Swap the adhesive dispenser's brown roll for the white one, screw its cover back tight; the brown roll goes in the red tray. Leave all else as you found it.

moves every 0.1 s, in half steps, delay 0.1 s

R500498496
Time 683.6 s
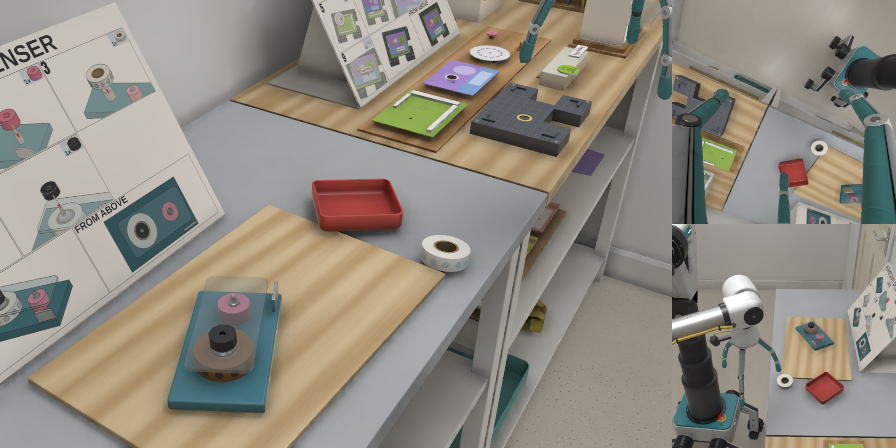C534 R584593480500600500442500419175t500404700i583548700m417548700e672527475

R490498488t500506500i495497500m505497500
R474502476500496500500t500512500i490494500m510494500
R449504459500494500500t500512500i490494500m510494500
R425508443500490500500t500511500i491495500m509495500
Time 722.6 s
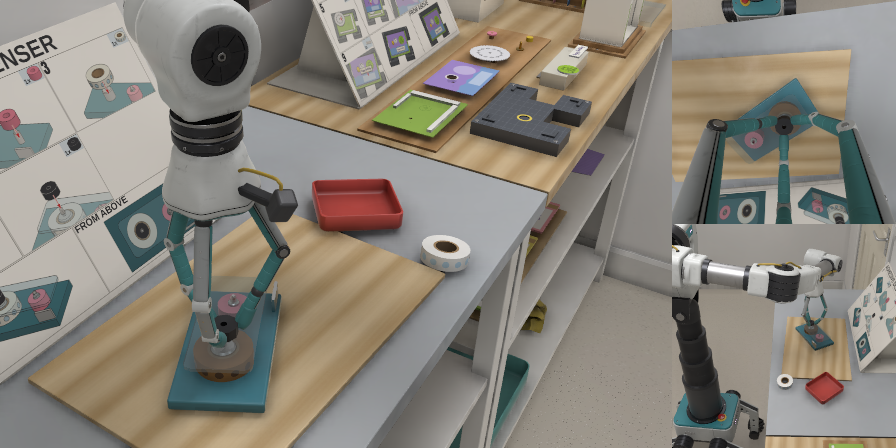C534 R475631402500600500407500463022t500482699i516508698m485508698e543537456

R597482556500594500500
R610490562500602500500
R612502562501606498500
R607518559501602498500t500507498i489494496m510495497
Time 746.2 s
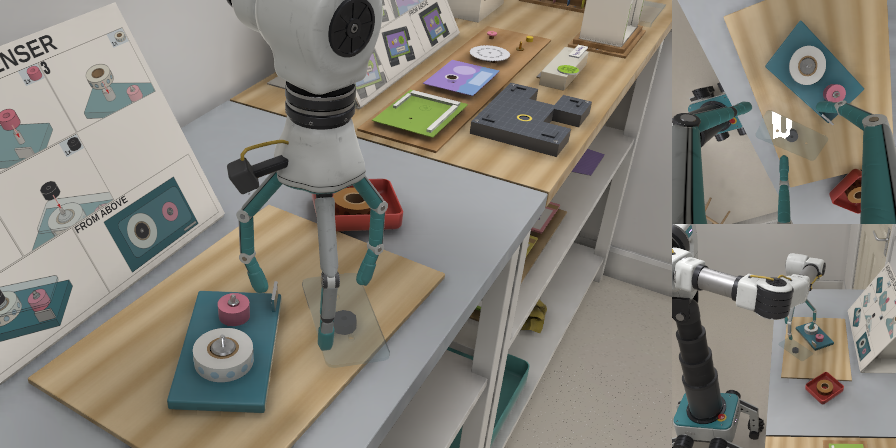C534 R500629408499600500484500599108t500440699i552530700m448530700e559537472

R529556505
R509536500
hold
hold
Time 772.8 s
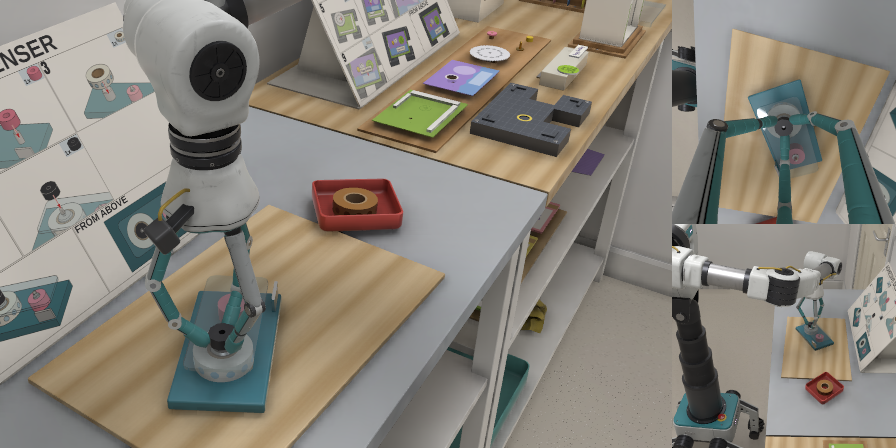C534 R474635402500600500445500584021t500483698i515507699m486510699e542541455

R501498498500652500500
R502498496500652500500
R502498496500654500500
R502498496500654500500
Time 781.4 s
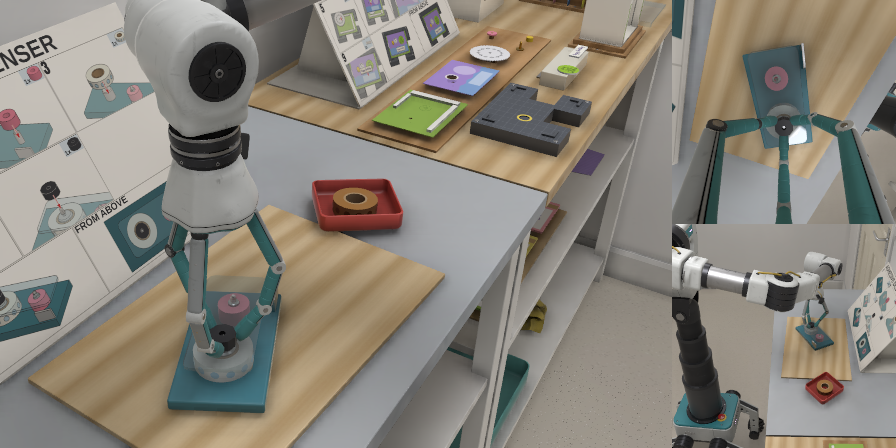C534 R474635402500600500567500426022t500482698i515508699m485509699e543544455

R499498497500654500500
R499498497500654500500
R499498497500654500500
R501498498500646500500
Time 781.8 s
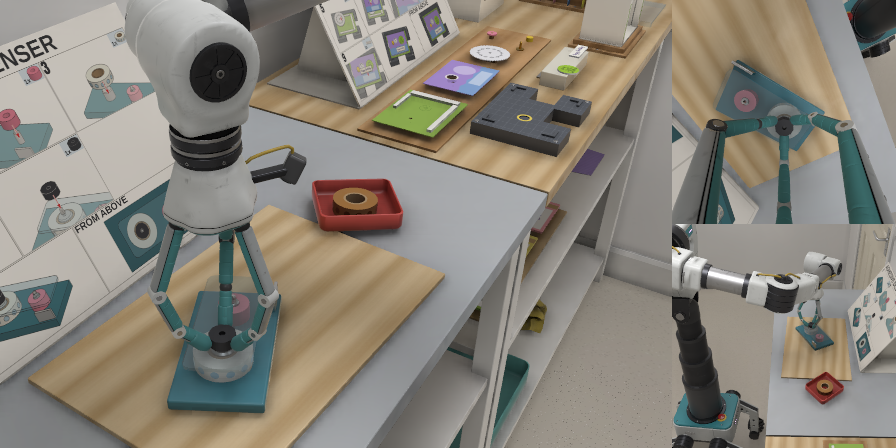C534 R474635402500600500486500401022t500483698i515508699m485509699e544546455

R501498498500604500500
R501498498500556500500
hold
hold
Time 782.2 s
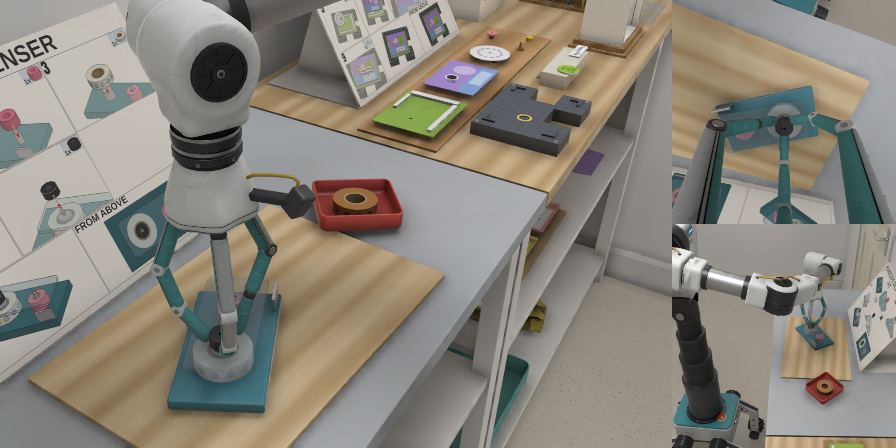C534 R474635402500600500428500430022t500482698i515508699m485509699e544548455

hold
Ri483494494m513489494
Rt500505498i491497497m507495497
R499498497500494500500t500501500i500499500m501500500
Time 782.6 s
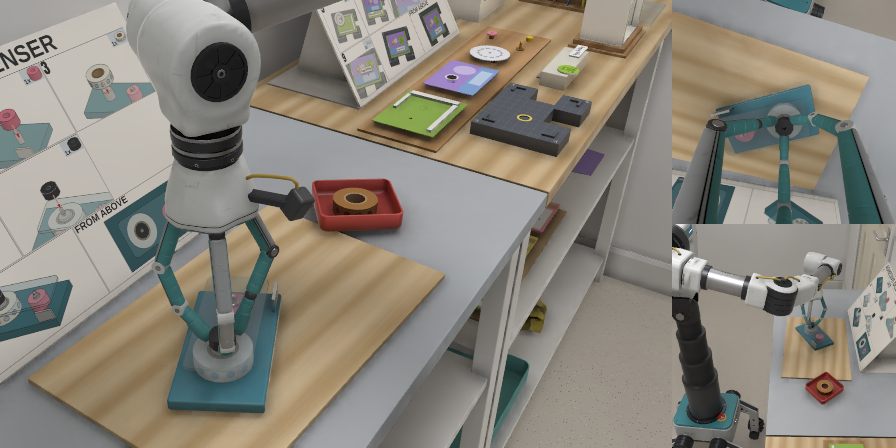C534 R474636402500600500427500432022t500482698i515508699m485509699e544548455

R499498497500476500500t500499500i501500500m500501500
R499498497500452500500t500499500i501501500m499501500
R502498496502420501500t500498500i501501500m498501500
R502498496502390501500i501500500
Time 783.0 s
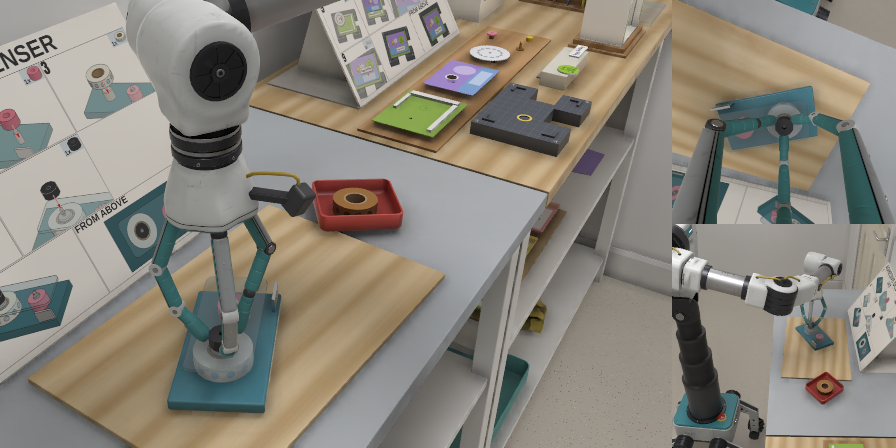C534 R474635402500600499435499424025t500481698i517509699m484509699e544548455

R502498496502368501500t500499500m499501500
R501498498501356498500t500501500i501499500
R501498498501352498500t500501500i501500500
R501498498500350500500t500499500i502502500m498501500
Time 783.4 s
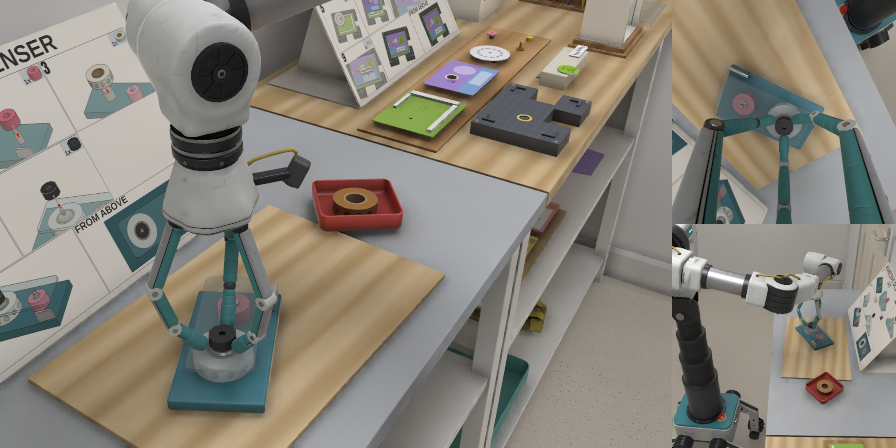C534 R474635402500600500498500400028t500480698i518509699m482510699e544546455

R502498496500350500500
R502498496500350500500
R499498497500350500500
R499498497500350500500t500499501
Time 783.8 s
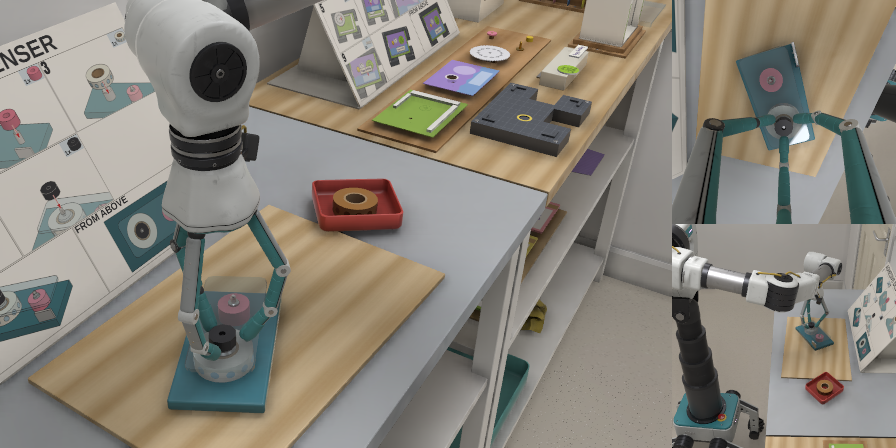C534 R475635402500600500575500434032t500479698i520511699m481511699e543545455

R501498498500350500500
R502498496500350500500
R502498496500350500500t500499500
R500498496500350500500
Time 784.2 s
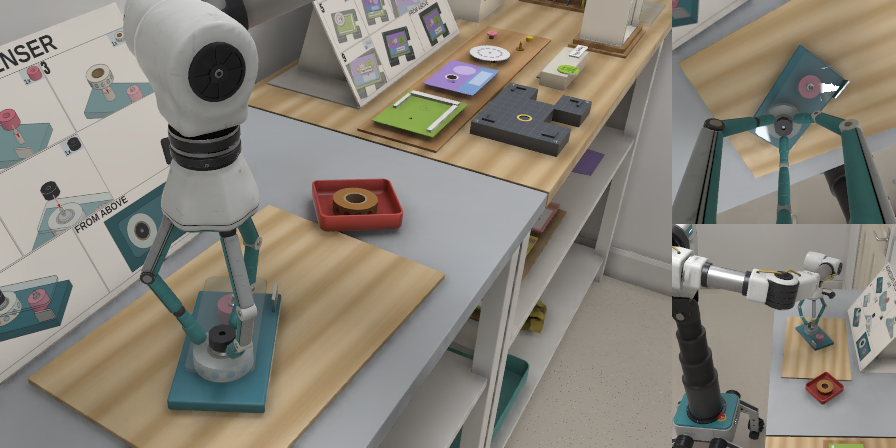C534 R474635402500600500599500514032t500478699i520511699m480511699e543543455

R501498498500350500500
R501498498500350500500
R501498498500350500500
R501498498500350500500
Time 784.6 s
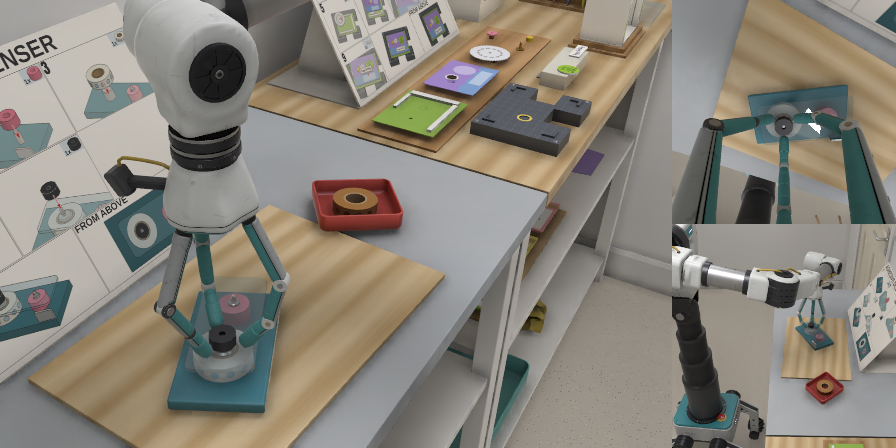C534 R474635402500600500554500584033t500477699i520511699m480511699e543542455

R500498496500350500500
R500498496498350499500
R501498498498350499500
R501498498500350500500
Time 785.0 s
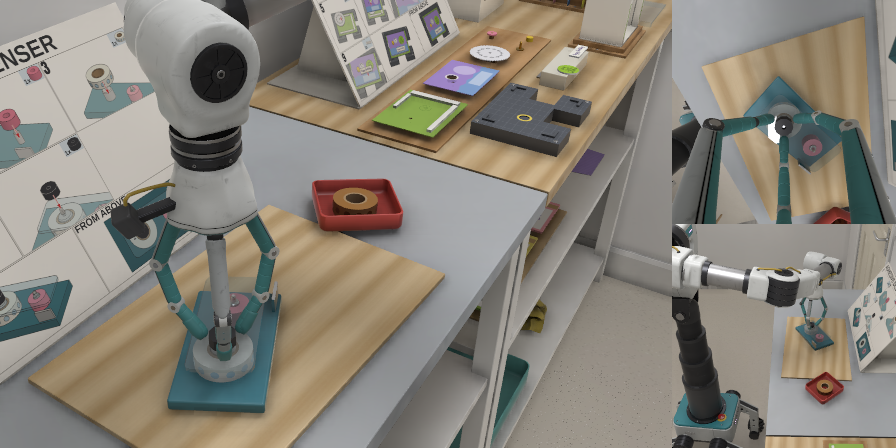C534 R474635402500600500470500596033t500477699i520511699m480511699e543541455

R501498498500376500500
R502498496500422500500
R501498498500464500500
hold
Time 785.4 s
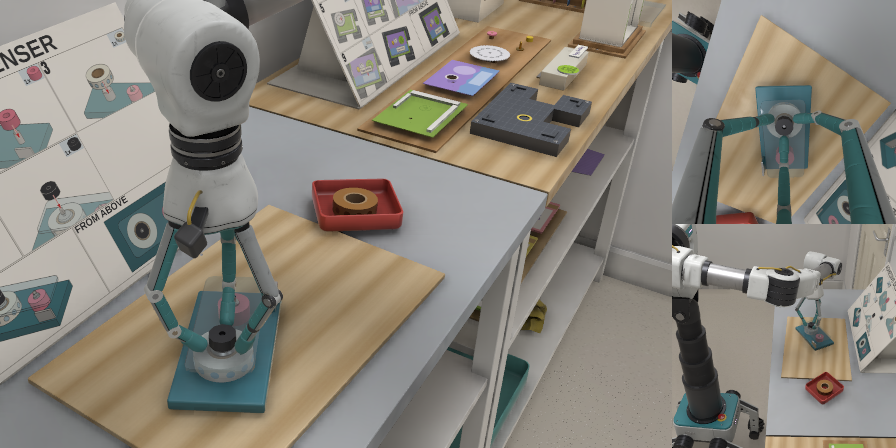C534 R474635402500600500414500552033t500477699i520511699m480511699e542541455

hold
hold
R500500496t500502500i498499500m501499500
Rt500504500i496498500m503498500
Rt500504500
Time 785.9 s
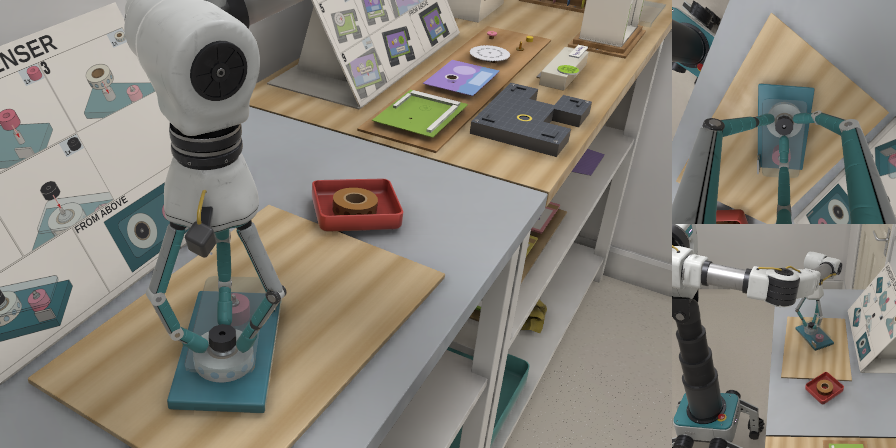C534 R474635402500600500412500547032t500477699i519511699m481511699e543541455

Rt500502500
R501498498t500508498i489494497m511494497
Rt500515495i480489493m519489493
Rt500518493i477487490m523487490
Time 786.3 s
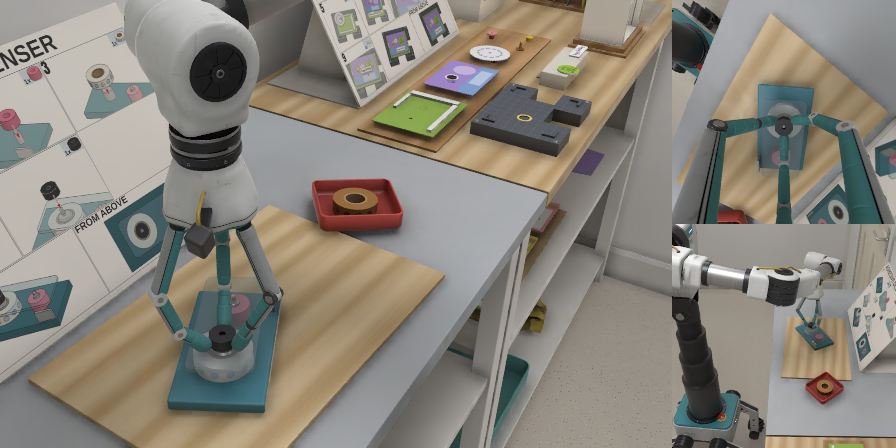C534 R474635402500600500412500547022t500483699i515509699m485509699e542541455

Rt500515495i480488492m519488492
R501498498500504500500t500513496i483489493m516489493
R501496498500524500500t500512496
R501498498500550500500i483490493
R502498496500584500500m515490494
R502498496500612500500t500513496i482490493m516489494
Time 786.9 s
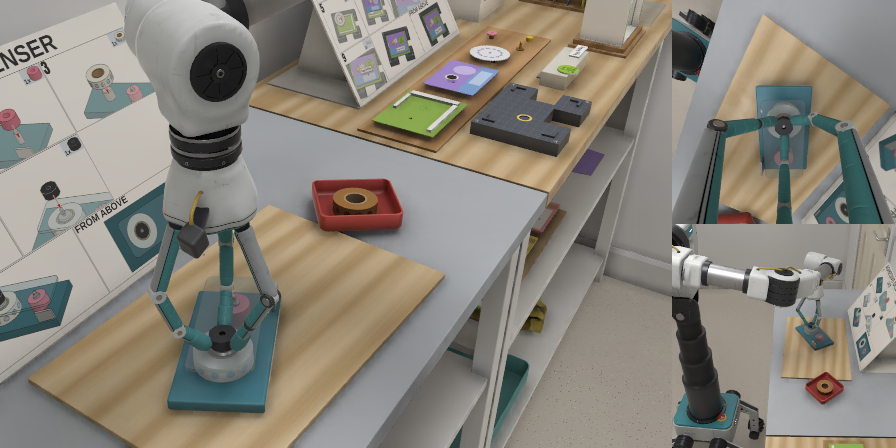C534 R474636402500600500418500557021t500483698i515508699m486509698e543541455

R502498496500628500500e498498499
R501498498501636498500t500514495i481489492m517488493
R501498498501638498500
R499498497500640500500t500513496i482490493m516488494
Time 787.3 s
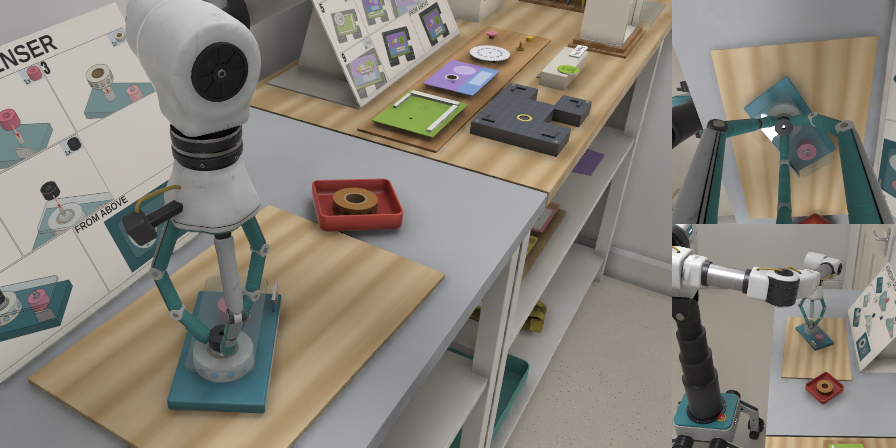C534 R474636402500600500472500596021t500483698i515508699m486509699e543541455

R502498496500640500500t500514496i481490493m517488493
R502498496500640500500t500515495i480489492m518487492
R500498496500640500500i481489492
R499498497501638498500t500514495i481490492m517487492
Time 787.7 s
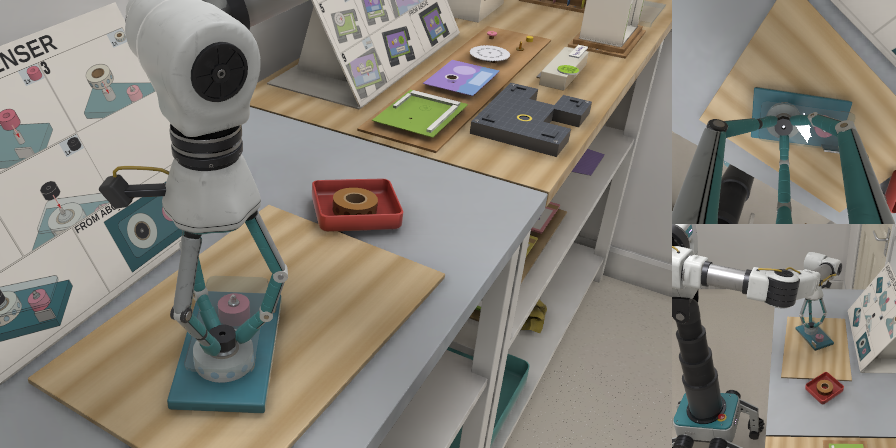C534 R474636402500600500550500587021t500483698i515508699m486509699e543542455

R499498497500626500500m517487493
R499498497500612500500
R501498498502592501500t500516495i479489492m519485492
R501498498500572500500
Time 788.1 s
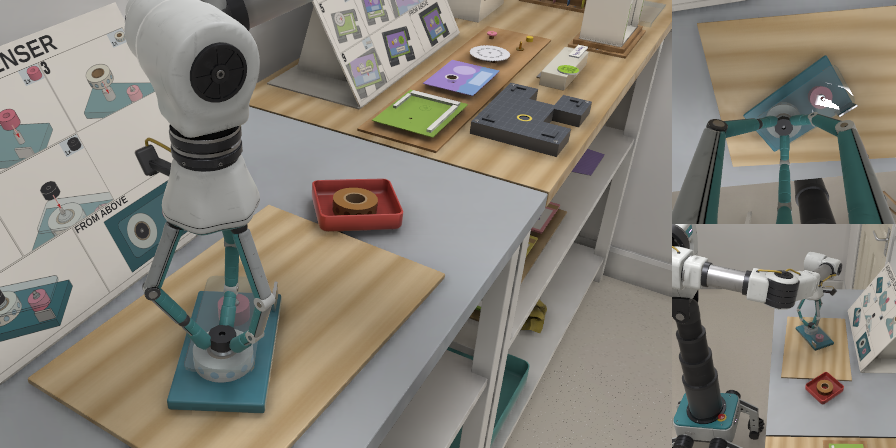C534 R474636402500600500595500530021t500483698i515508698m486510699e543543455

R501498498500546500500i477490491m518483491
R501498498500524500500i477491491m516483492
Rt500515495i477493492m515483492
hold
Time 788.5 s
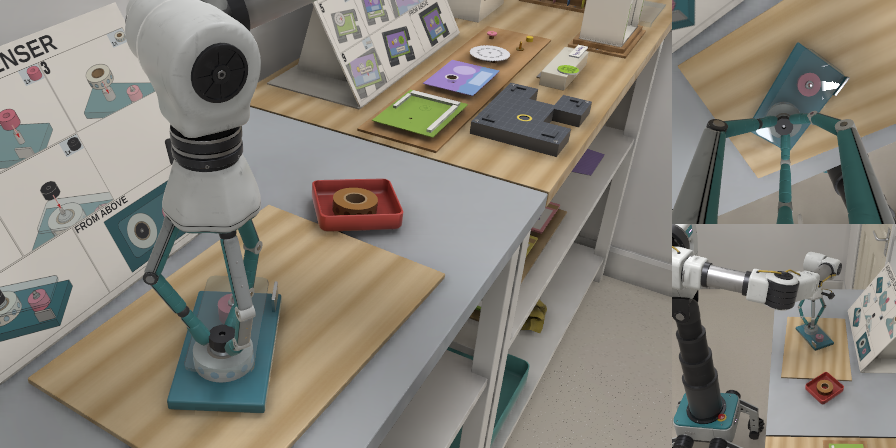C534 R475636401500600500600500499021t500483698i516506698m487510698e543543455

Rt500514495i478494492m514483492
hold
R500498500500508500500t500520493i471491488m520479489
R498498499500518500500t500522492i469490487m522477487
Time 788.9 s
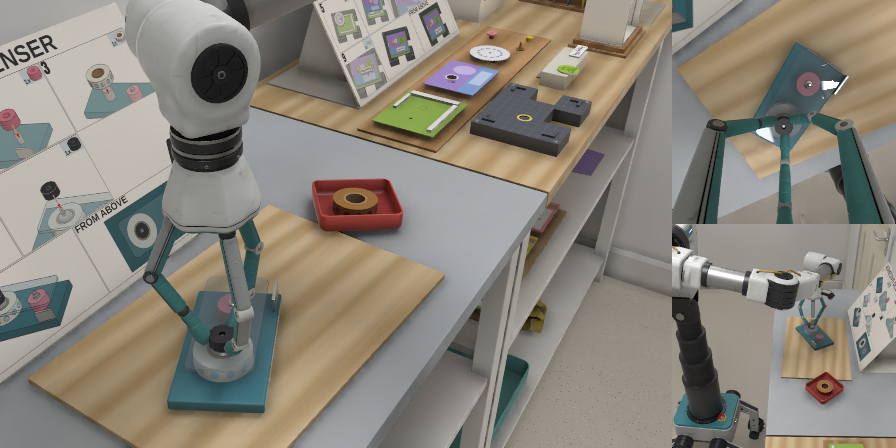C534 R475636401500600500600500498021t500483698i516506698m487510698e543543455

R498498499500528500500i468489487m523477487
R500498500500534500500
R501498498500536500500
R501498498500536500500i468490486
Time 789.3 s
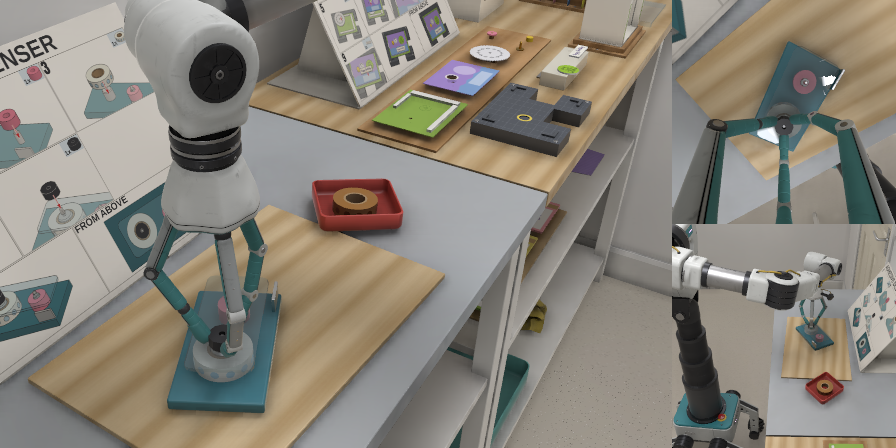C534 R474636401500600500599500486021t500483698i516506698m486508698e543544455

R501498498502536501500
R500498500502536501500
R500498500500536500500i467492486m522477487
R502498501500536500500
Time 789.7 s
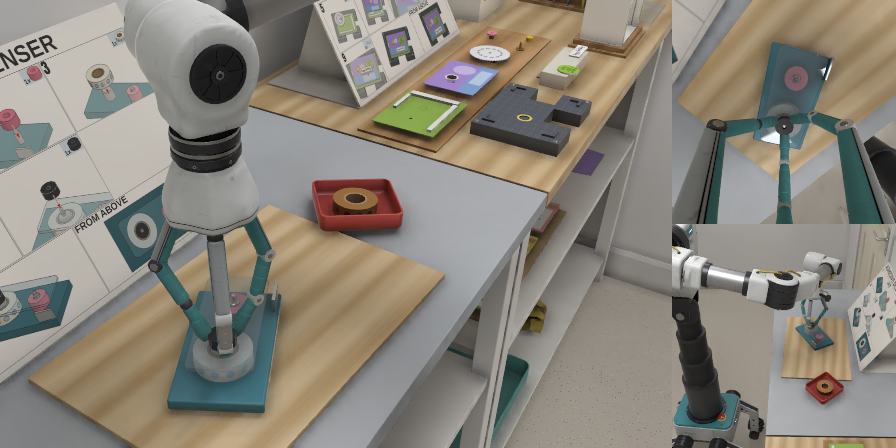C534 R474636401500600500594500466021t500483698i516506698m487509698e543544455

R502498501500538500500i465492486m522476487
R503496499500538500500
R503496499500538500500t501522492i464492485m523475486
R503498499500536500500
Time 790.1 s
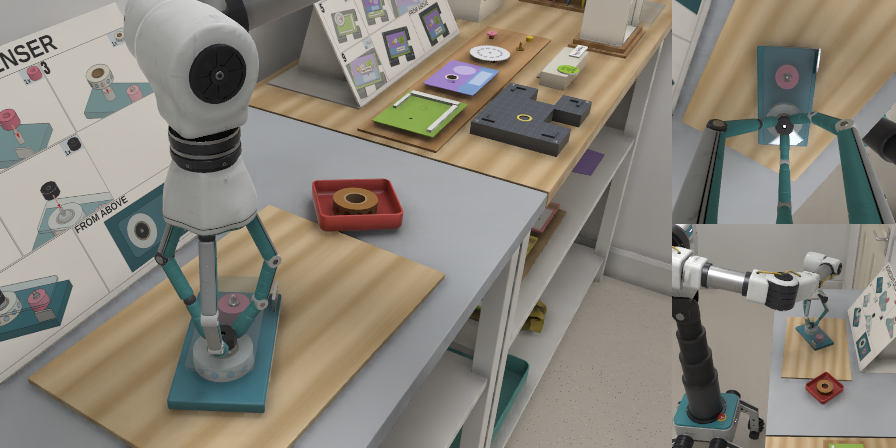C534 R474636401500600500586500448020t500483698i517506698m487509698e543544455

R503498499500538500500
R503498499500538500500t501522492i463494485m522475486
R502498501500532500500
Rt501522492i461496485m520475487
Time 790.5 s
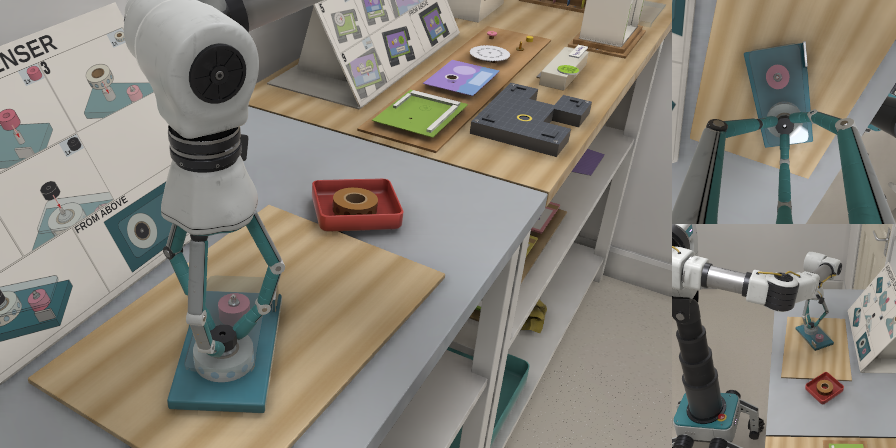C534 R474636401500600500574500433020t500483698i518505698m488508698e543545455

hold
R504498500
Rt501522492i460497485m521474487
hold
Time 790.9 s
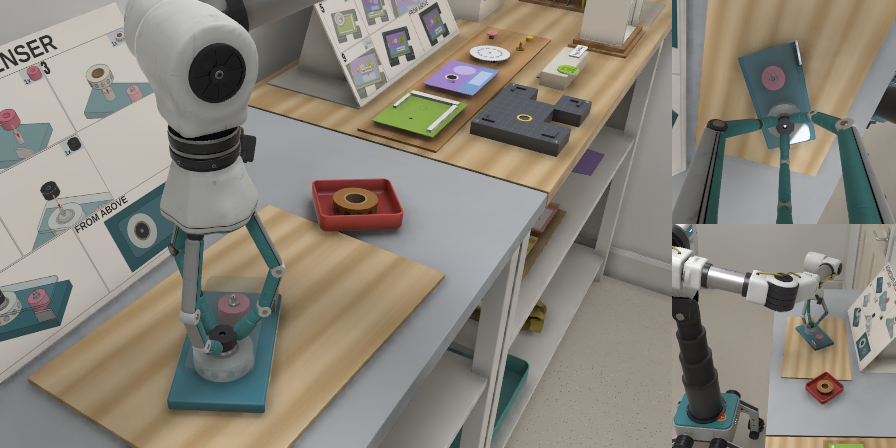C534 R474636401500600500569500427020t500484698i517505698m488508698e544545455

R503498499501506498500
R503498499501516498500t501522492i460498485m520474487
R503498499501526498500t501521492i460499485m520473487
R504498497500532500500t501521493
R502496496500536500500t501520493m522471486
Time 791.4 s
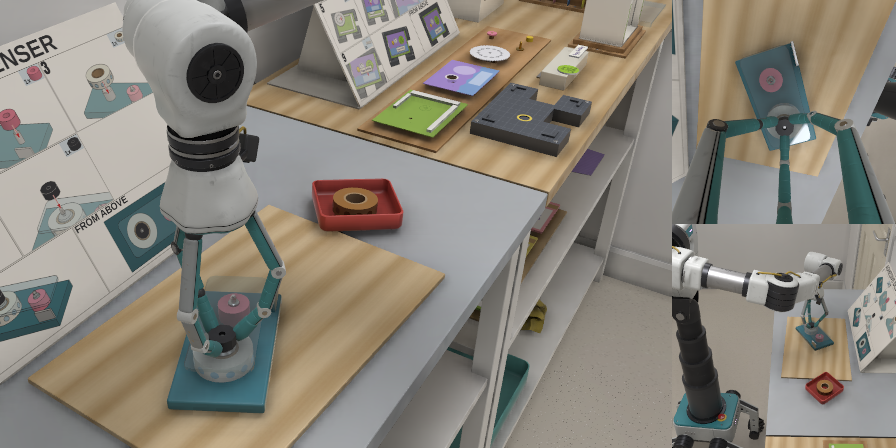C534 R474636402501600500564500423020t500484698i515505698m486510698e544545455

R500498496502536501500t501520493i463501486
R500498496502536501500t501519493i463503486m521470486
R500498496502536501500t501519493i464503486m520469486
R500498496500538500500t501518494i464504487m519468486
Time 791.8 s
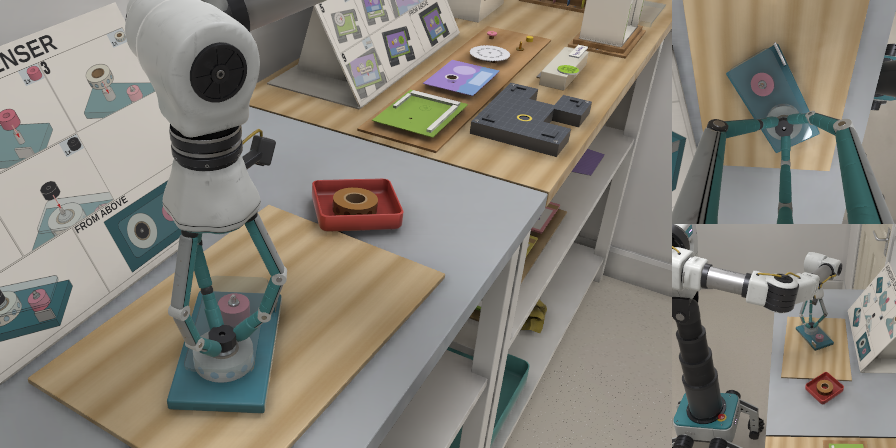C534 R475636402500600500548500412019t500485697i515503698m486511698e544545455

R500496496500538500500t501518494i465505487m518467486
R500496496500536500500t501518494
R500496496500526500500t501517494i466506488m517467487
Rt501517494
